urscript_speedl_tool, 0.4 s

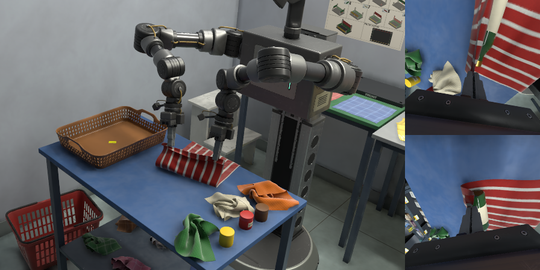R -63 847 1530, 1 94 -34, 42 31 85, 2. L 107 847 1446, -13 95 -28, 42 31 85, 2. Base. Camera 947, 3 47 88, 100 -7 0

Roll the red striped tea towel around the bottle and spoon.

speedl(in_tool([0.004, 0.026, 0.016, 0.11, -0.06, -0.02]), a=5) # right
rq_move(255) # right
speedl(in_tool([0.002, 0.025, 0.016, 0.10, -0.02, 0.01]), a=5) # left
rq_move(255) # left
set_base([0.000, 0.000, 0.000])
